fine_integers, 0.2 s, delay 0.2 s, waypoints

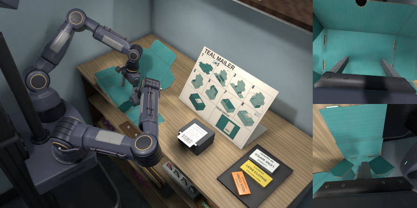R 429 -104 66, 0 52 -85, -100 0 0, 0. L 459 57 17, -27 0 -96, 1 100 0, 100. Base. Camera -42 -977 1043, 39 59 -71, 83 -56 -1
42882,-10448,6624,-19108,19136,5398,0,45890,5678,1681,-126,-28634,-19,9969,0,0,0

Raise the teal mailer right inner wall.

43822,-18911,5936,-21107,21104,2283,39,45731,5708,333,-143,-28655,-20,9998,-13,60,-1
